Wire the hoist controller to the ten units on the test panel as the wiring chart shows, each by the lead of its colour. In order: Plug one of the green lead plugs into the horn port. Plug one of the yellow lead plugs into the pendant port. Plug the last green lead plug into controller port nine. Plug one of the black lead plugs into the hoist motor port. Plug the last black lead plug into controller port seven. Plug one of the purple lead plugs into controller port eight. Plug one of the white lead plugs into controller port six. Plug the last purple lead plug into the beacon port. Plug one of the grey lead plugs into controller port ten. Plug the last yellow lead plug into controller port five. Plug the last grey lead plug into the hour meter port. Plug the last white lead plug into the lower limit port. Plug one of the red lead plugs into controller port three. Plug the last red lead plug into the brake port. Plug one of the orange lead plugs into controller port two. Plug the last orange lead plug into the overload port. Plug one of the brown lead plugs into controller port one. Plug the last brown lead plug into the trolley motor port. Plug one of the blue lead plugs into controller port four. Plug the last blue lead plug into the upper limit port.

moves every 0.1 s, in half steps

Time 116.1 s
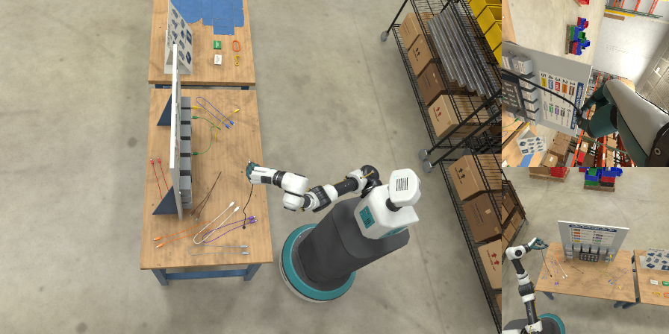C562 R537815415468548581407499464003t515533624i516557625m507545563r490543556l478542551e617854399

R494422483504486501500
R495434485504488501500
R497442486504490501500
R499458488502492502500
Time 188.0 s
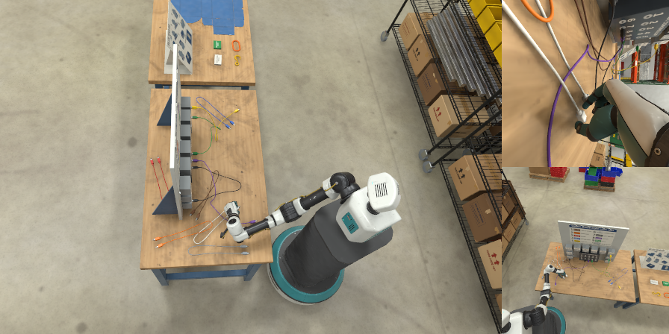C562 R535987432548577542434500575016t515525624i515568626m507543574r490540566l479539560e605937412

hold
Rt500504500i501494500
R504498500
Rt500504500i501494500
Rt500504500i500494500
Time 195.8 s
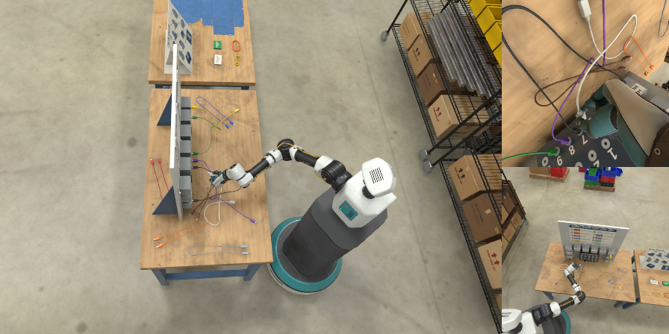C562 R501965474441551562483568428004t516533624i516557626m507545562r490543556l478541551e601915497

R498518512506462487500
R484514511506470489500
R468508507503484494500
R459506505500494498500
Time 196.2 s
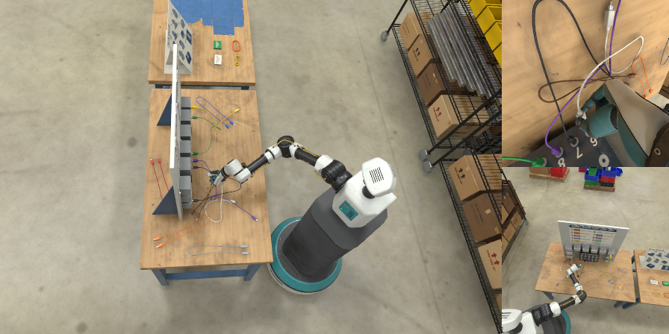C562 R497969476432554550504571430004t516533624i516557626m507545562r490543556l478541551e599914497

R451504501
R451504499
R454502498t500513496i503485494
R462500497
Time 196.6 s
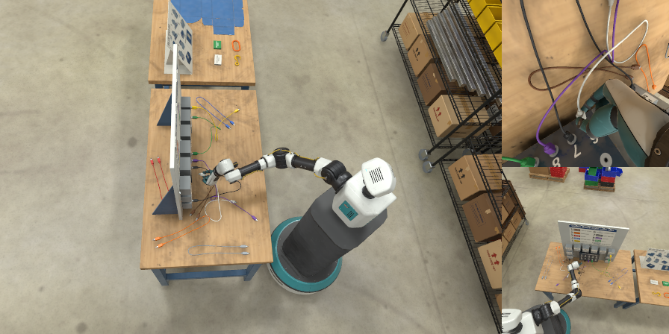C562 R487971477432554549505570429004t516533624i516557626m507545562r490543556l478541551e594922483

R476496496
R494496497500500500500
hold
hold
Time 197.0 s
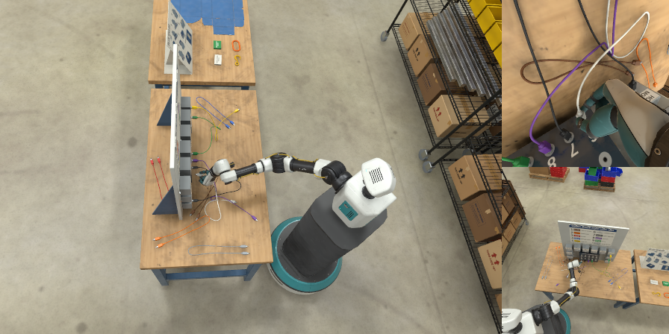C562 R483971476432555549505570429004t516533624i517557626m507545562r490543556l478541551e591923478

hold
hold
R498496500502496502500
R492496499501494504500
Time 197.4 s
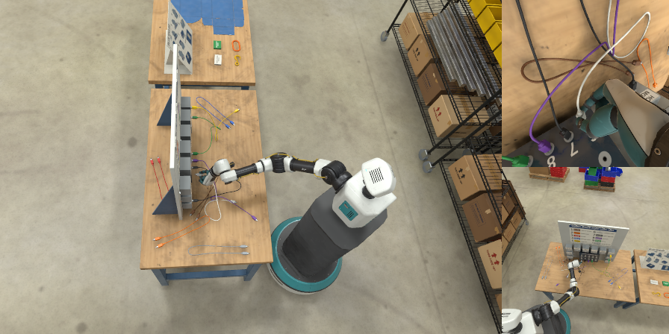C562 R483971476431554549506571430004t516533624i517557626m507545562r490543556l478541551e591923478

R490496498499492504500
R490494498499492504500
R492494499
R494496497
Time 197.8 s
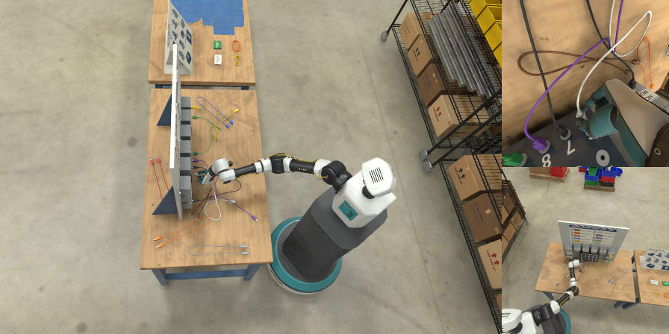C562 R480971476428552545507571430004t516533624i517557626m507545562r490543556l478541551e590923477

R496496497
R496494499
R494494499
R494496499
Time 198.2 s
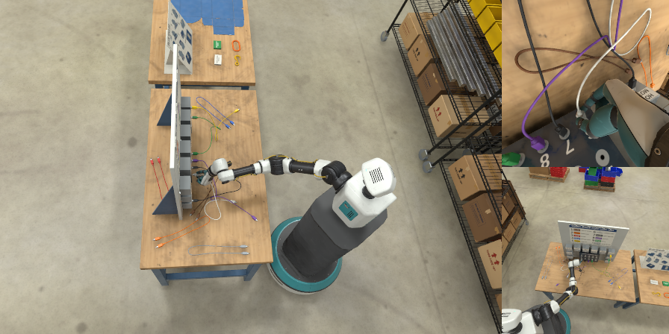C562 R479971476428553545507571430003t516533624i517557626m507545562r490543556l478541551e588923475

hold
R498494500
hold
hold
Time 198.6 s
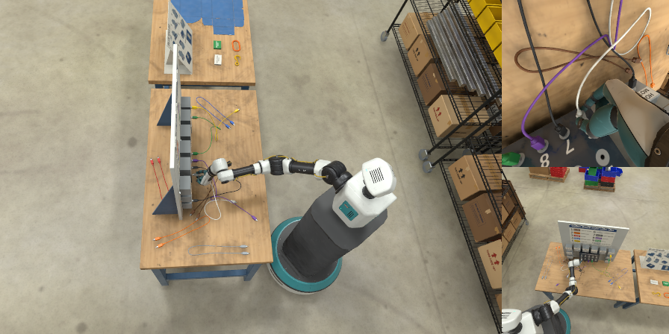C562 R478971476428553545507571430004t516533624i517557626m507545562r490543556l478541551e588923474

hold
R494494501t501522492i503477489m500500501r500500501l500500501
R490492500t503533485i506467481
R486492500t503534484i506466480
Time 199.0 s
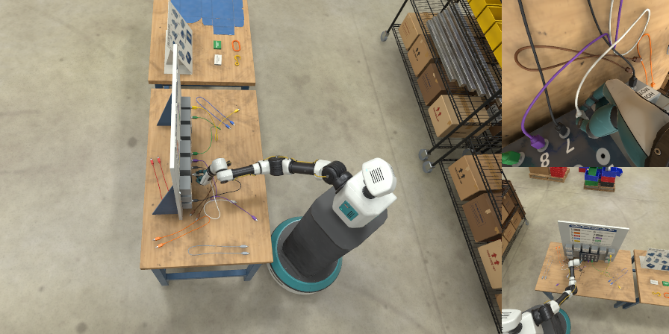C562 R478971476428553546507571430003t516533624i517556625m507545563r490543557l478541552e587923473

R484490501r500500499
R481490503m500500499l500500499
R479488502
R477488502
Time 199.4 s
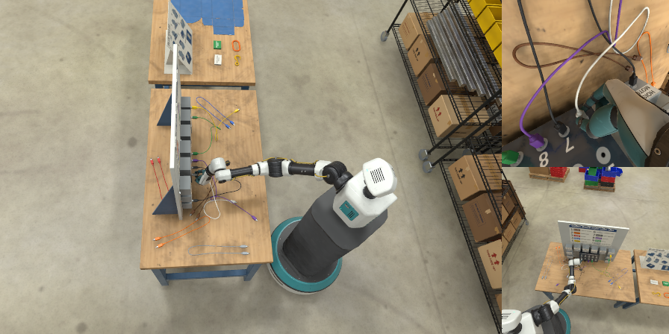C562 R476971476429554545508570429002t517534624i517557625m507545563r490543556l478542551e585922470

R479488502
hold
hold
R487490502
